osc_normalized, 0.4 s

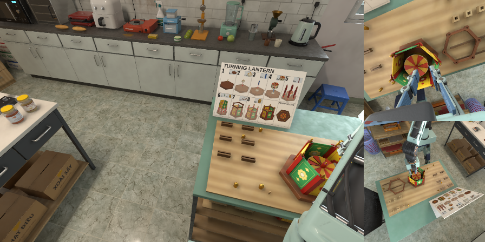R 475 -312 224, -3 0 -100, -8 -100 0, 34. Base. Camera -1 155 720, 68 17 -71, 25 -97 0

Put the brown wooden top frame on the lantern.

[-0.208, -0.547, -0.187, 0.003, 0.032, 0.646, 0.51, 0.000, 0.000, 0.000]
